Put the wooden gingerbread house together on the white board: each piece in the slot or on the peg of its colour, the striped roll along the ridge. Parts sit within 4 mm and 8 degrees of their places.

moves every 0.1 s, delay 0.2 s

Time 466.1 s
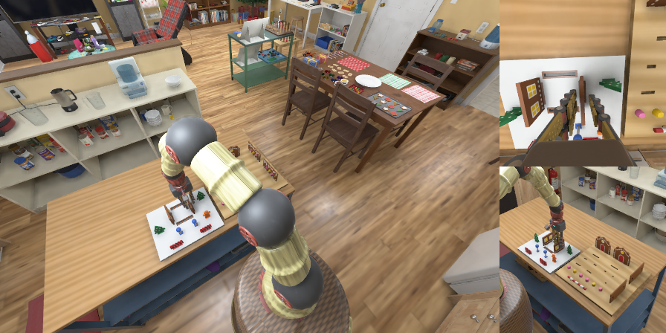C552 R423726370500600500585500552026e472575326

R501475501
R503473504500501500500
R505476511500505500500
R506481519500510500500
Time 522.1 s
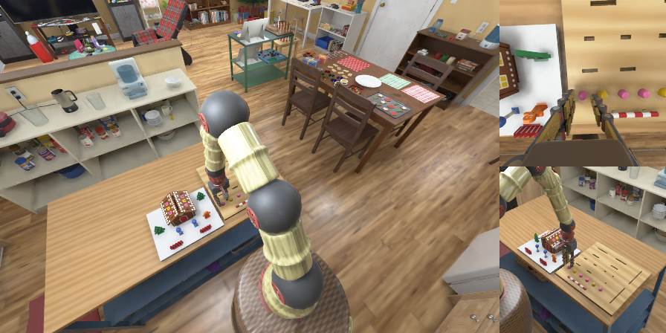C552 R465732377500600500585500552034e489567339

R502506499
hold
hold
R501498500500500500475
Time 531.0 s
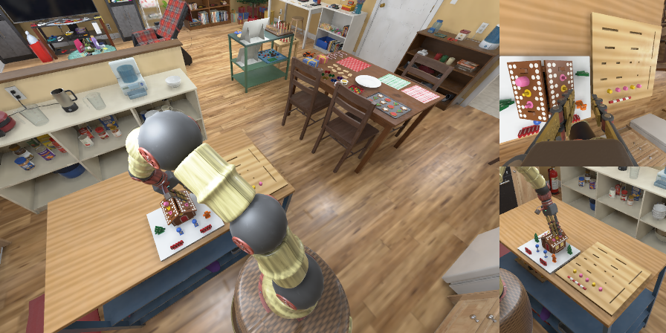C552 R430701369530594518580465549034e470561314

R552509515495500508500
R551514515495500508500
R549520515495500507500
R546525513495500507500
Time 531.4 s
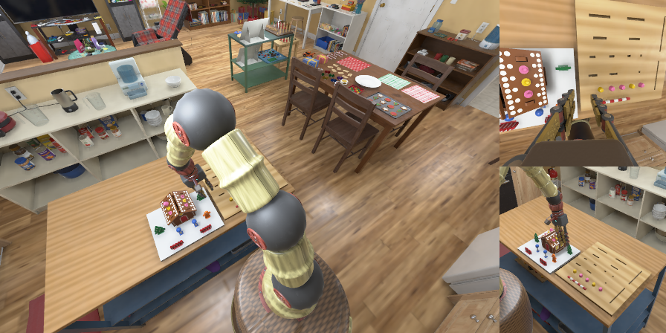C552 R452704376518598511584479551034e485555320

R539531511495500508500
R531535508495500507500
R520535505497500505500
R511531502498500504500
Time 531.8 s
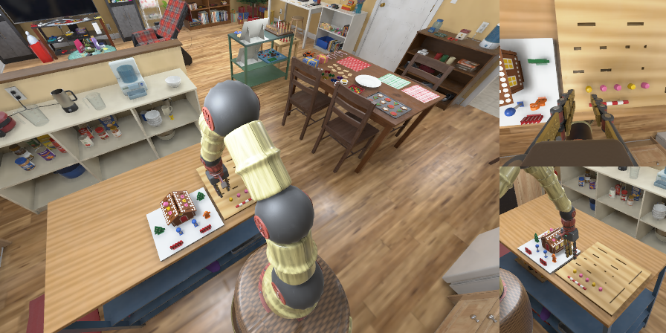C552 R472717382504600502585495552034e497560335

R504522500
R502513498
R500505498
hold
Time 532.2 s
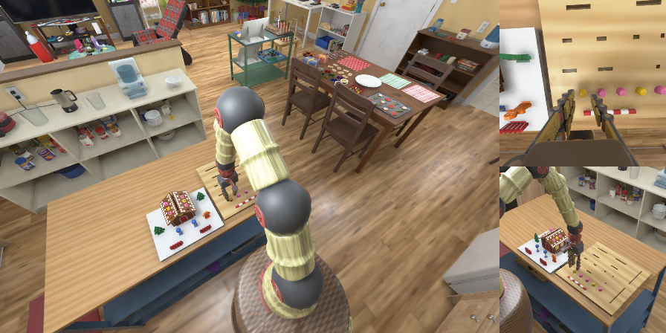C552 R476730383500600499586501552034e497567341

hold
R501498500
hold
hold
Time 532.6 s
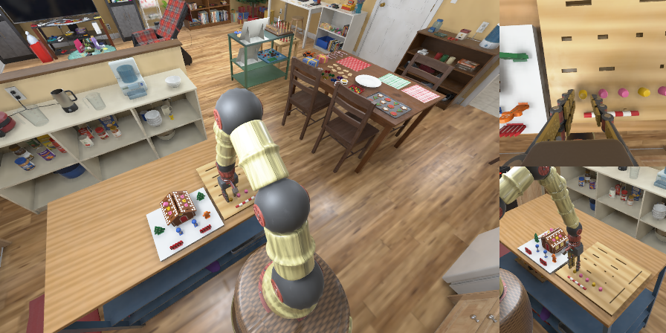C552 R476731383500600499585500552034e497568342

R500499499
R499499499
hold
hold
hold
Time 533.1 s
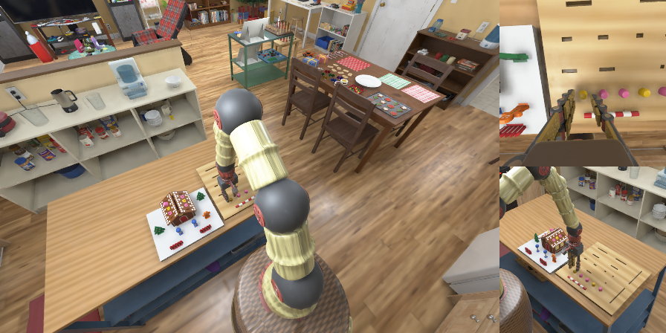C552 R476731383500600499585500552034e497568342

R501505499
R502512499500500500490
R502514499
R501511499
R501506499
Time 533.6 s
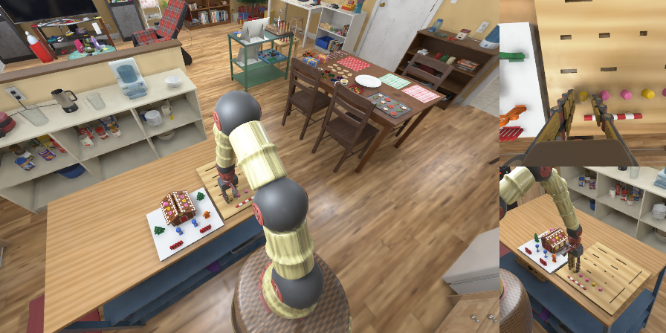C552 R476735383500600499585500552034e496570343

hold
R501498499
R501498499500500500476
hold
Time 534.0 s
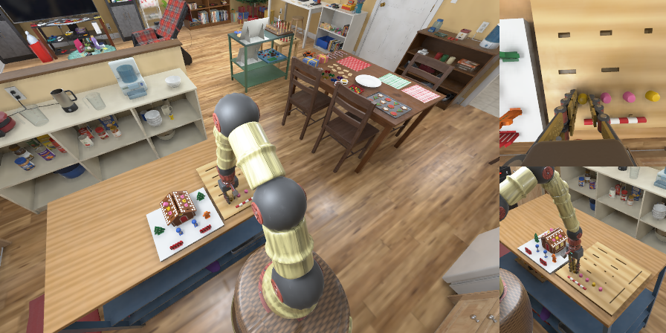C552 R476737382500600499585500552024e495572345

hold
hold
hold
hold
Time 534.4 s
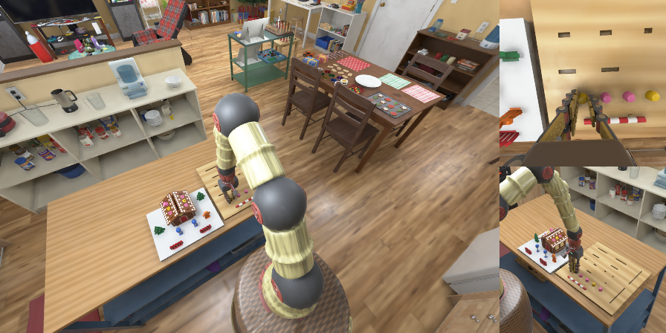C552 R476737383500600499585500552019e495572345

hold
hold
R500491499
R499482499501500500500
R495469497502500498500
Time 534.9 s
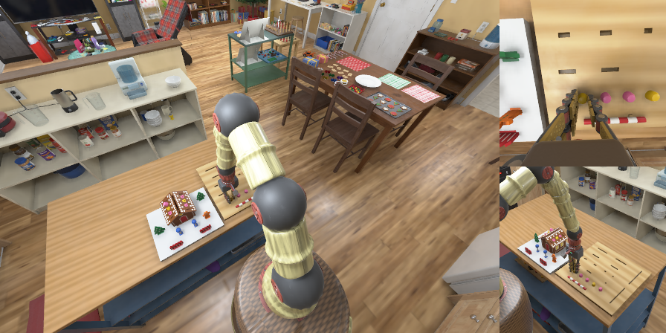C552 R476737383500600499585500552019e495572345

R489460494503500495500
R479456492504500493500
R470459488505500492500
R463465485505500491500
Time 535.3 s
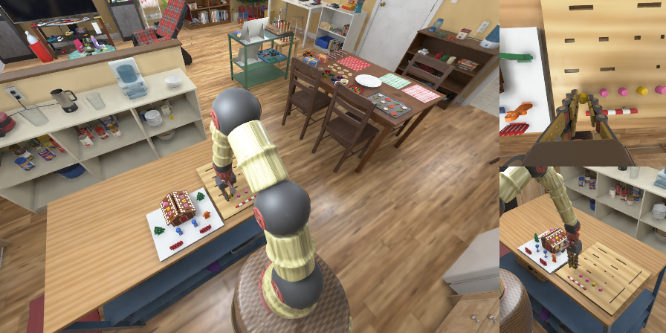C552 R473726381503600502585496552019e495564337

R459471483504500491500
R456477483504500492500
R454480482505500493500
R454484481505500493500
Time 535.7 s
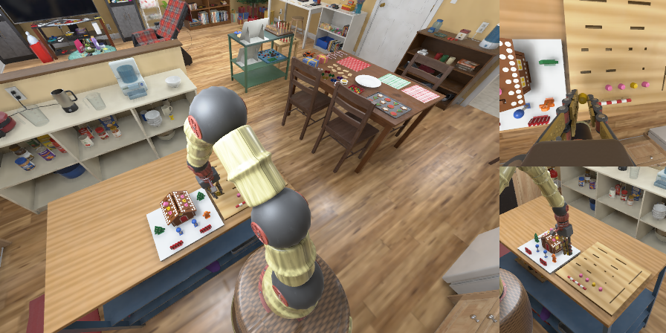C552 R459711376516598509584482551019e487557324

R454487481505500492500
R454489481504500492500
R452491481504500493500
R453492481505500493500
